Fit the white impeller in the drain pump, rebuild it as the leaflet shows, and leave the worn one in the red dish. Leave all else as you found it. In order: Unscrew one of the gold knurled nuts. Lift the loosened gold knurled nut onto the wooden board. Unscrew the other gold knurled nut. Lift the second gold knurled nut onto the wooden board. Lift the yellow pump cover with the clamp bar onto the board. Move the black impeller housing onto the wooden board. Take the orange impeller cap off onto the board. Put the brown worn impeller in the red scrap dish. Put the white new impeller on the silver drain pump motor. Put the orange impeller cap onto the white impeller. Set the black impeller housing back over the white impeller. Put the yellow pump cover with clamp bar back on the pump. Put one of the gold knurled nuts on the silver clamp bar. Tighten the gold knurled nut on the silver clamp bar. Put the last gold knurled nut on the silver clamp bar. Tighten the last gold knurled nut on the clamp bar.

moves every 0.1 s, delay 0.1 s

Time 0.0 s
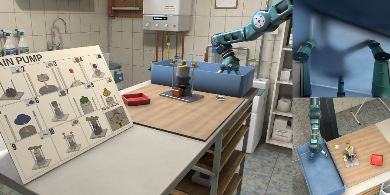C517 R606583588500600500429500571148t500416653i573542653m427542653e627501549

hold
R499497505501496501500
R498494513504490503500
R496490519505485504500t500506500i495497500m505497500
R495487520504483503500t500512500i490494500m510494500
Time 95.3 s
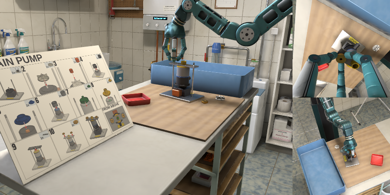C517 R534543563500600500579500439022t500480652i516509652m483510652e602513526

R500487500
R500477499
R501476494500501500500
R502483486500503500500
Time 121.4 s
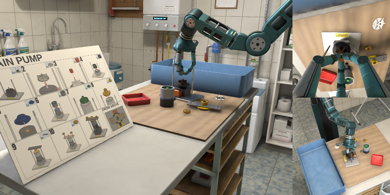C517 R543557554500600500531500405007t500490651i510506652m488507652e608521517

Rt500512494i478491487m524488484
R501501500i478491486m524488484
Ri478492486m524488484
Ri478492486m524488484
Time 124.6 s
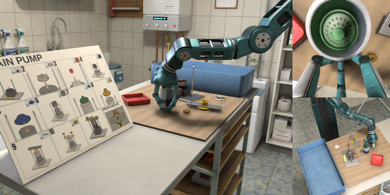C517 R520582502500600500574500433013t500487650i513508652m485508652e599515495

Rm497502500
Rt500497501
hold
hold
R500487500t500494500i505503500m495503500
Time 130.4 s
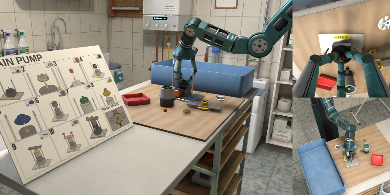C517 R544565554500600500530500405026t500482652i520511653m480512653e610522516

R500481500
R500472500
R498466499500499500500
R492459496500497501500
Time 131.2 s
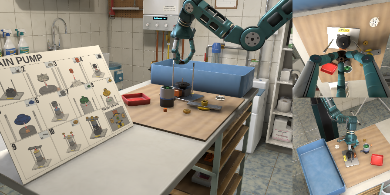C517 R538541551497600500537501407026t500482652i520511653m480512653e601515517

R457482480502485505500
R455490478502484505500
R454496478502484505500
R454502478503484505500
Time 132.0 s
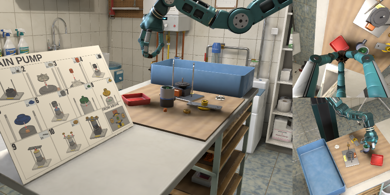C517 R501535534485599503572513432026t500482652i520511653m480512653e585499511

R476508489502492504500
R488505494501496502500
R496502498
hold
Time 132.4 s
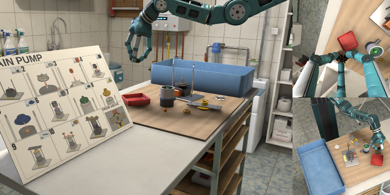C517 R490538529480598504580518442026t500482652i520511653m480512653e581492509

R501500501500500501500
hold
hold
hold
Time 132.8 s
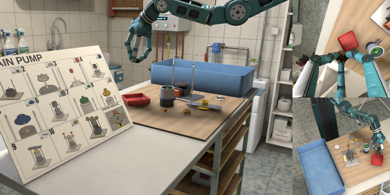C517 R490538529479598504580519442026t500482652i520511653m480512653e581493509

R500504500e500503500
R500510500e499509500
R500518500e500516500
R500523501e500520500
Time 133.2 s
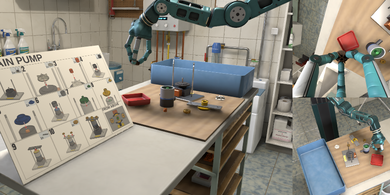C517 R490541529479598504580519442026t500482652i520511653m480512653e582494509

R500524501e500521500
R500522500e500521500
R500521500e500521500
R500521500e500521500
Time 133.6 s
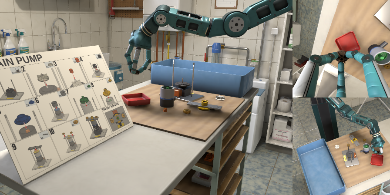C517 R490551529479598504580519442026t500482652i520511653m480512653e582503509

R500521500e500521500
R500520500e500521500
R500520500e500521500
R500520500e500521500
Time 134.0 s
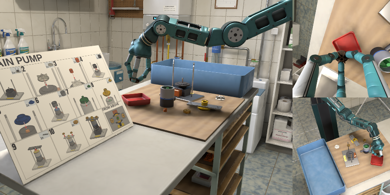C517 R490560529479598504580519442026t500482652i520511653m480512653e582512509

R500521500e500521500
R500519500e500521500
R500515500e499520500
R500507500e499513500
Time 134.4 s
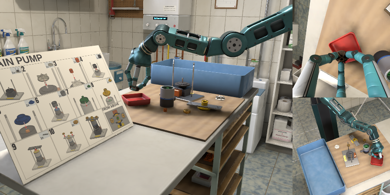C517 R490568529479598504580519442026t500482652i520511653m480512653e581521509

Re500504500
hold
R501501500
hold
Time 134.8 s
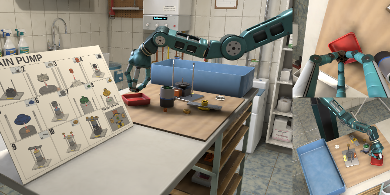C517 R490569529479598504580519442026t500482652i520511653m480512653e581524509

hold
hold
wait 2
R499507499
R499514499
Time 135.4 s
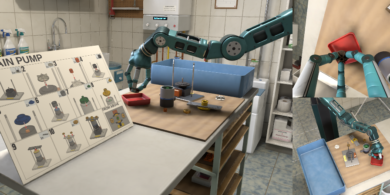C517 R490569529479598504580519442026t500482652i520511653m480512653e581524509

R499518499
R500518500
R500517500
R500515500m515491492
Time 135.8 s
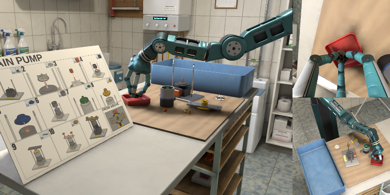C517 R490576528480598504580519442026t500482652i520511653m480512653e581524509

R500508500t500506497i489494495m511493495
Rt500499499i496498498m504498498
Rt500494500i501501499m499501499
Rt500493501i502501500
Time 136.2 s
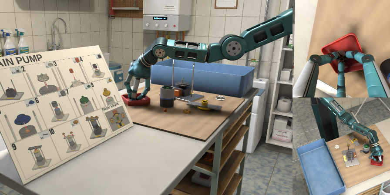C517 R490580528479598504580519442026t500482652i520511653m480512653e581524509

Rt500494501m497502500
hold
Rt500499500
hold
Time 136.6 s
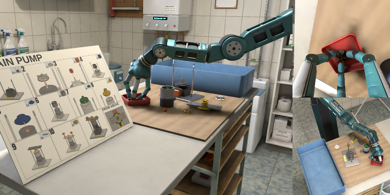C517 R490580528479598504580519442034t500474653i521512652m478513652e581524509

hold
R500491500
R500482500
R500480500
R501484500
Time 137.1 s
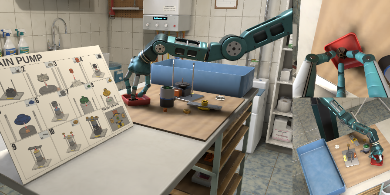C517 R490575528479598504580519442034t500474652i521512652m478513652e581524508

R500491500
hold
R500500501
hold
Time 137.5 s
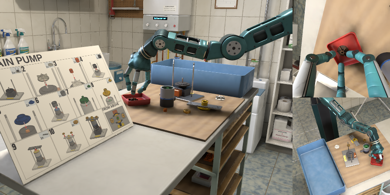C517 R490572528479598504580519442034t500474652i521512652m478513652e581524509

hold
R501496500e500496500
R500490500e500490500
R500482499e500483500
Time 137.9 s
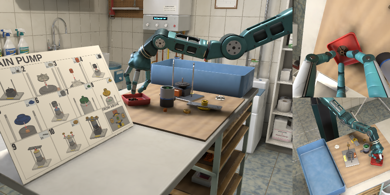C517 R490571529479598504580519442034t500474652i521512652m478513652e581523509

R500476499e500478500
R500471500e499476500
R500474500e499477500
R500478500e500478500
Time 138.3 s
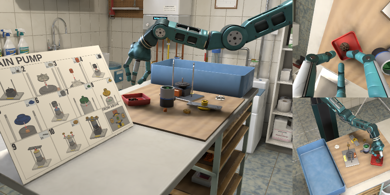C517 R490560528479598504580519442034t500474652i521512652m478513652e581515509

R500479500e500478500
R500479500e500479500
R500480500e500480500
R501480500e500480500
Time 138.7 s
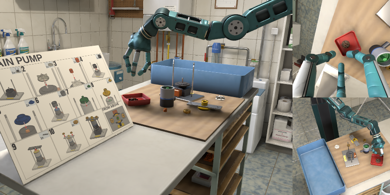C517 R490551528479598504580519442034t500474652i521512652m478513652e581506509

R501479501e500479500
R500479501e500478500
R500482500e500479500
R500488500e500483500
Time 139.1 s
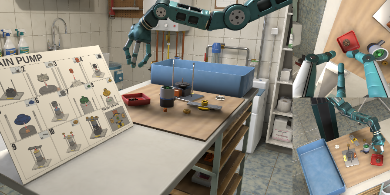C517 R490543529479598504580519442034t500474652i521512652m478513652e581497509

hold
hold
R500500500
hold
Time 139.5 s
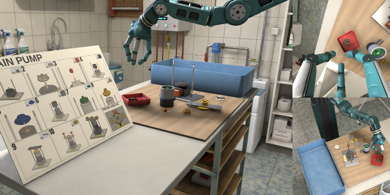C517 R490541529479598504580519442034t500474652i521512652m478513652e581493509

hold
R508490501t500496500i504502500m497502500
R519481503499502499500t500491500i509505500m492505500
R534479507499505498500t500491500
R547483509498507497500
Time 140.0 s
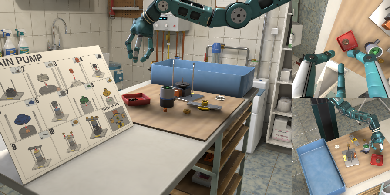C517 R493537529480598503579518442042t500470653i525514653m475514652e583496509

R555489510497509496500
R557493510497511496500
R557497510497513495500
R557501510497514495500
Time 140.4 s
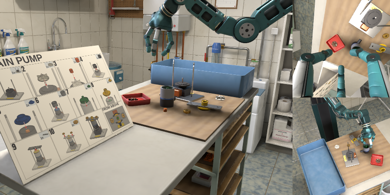C517 R514532533483599503572514432053t500465653i530517653m470517652e593509510

R556504510497516496500
R556506510497518496500
R554508510497519495500
R552510510498519495500
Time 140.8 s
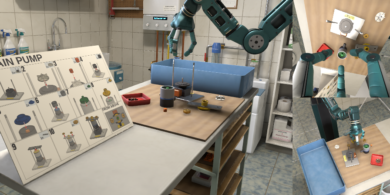C517 R538533537488599502555508417053t500465653i530517653m470517652e604519511

R548513509498519496500
R546515508498520496500
R543517507498520496500
R542519507499520497500
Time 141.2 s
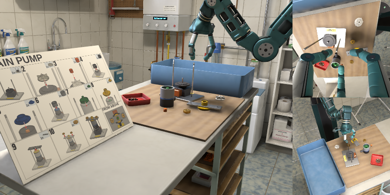C517 R558538541493600501531503405053t500465653i530517653m470517652e614526511

R540523508499520497500
R538527507499519497500
R535534507499519497500
R531541506499517497500
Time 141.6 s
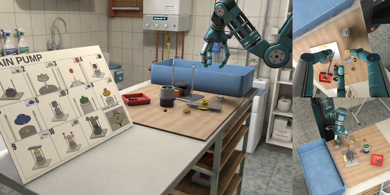C517 R575547544497600500503500400053t500465653i530517653m470517652e626531510

R523547504500513498500
R514549502500508499500
R506539501
R502526500
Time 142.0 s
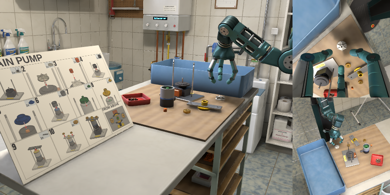C517 R585566546499600500483500401053t500465653i530517653m470517652e639536507

R500512500
hold
R499500500
hold
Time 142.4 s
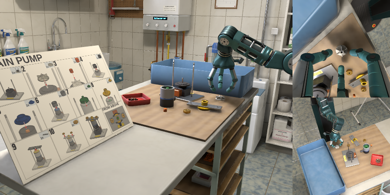C517 R586573546499600500483500402053t500465653i530517653m470517652e641536506

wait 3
R501510499500496500500
R502519499500492500500
R503523499500493500500
R502519500
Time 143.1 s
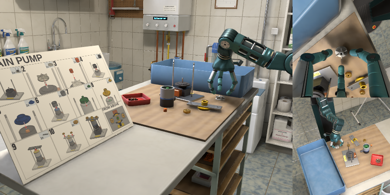C517 R586577546500600500488500401053t500465653i530517653m470517652e643536505

R500512500
hold
hold
Rt500503500i498499500m502499500
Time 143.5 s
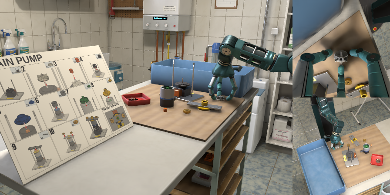C517 R586582546500600500491500400054t500465653i530518652m470517652e645537504

Rt500505500i496498500m504498500
Rt500505500i496498500
Rt500505500i496498500m504498500
Rt500505500i496498500m504498500
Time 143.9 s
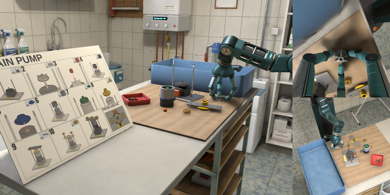C517 R586582546499600500491500400045t500470652i527516652m473516652e645537504

Rt500505500i496498500m504498500
Rt500505500i496498500m504498500
Rt500502499i498499499m502499499
Rt500505498i492496497m507496497
Rt500509496i487493495m512493495
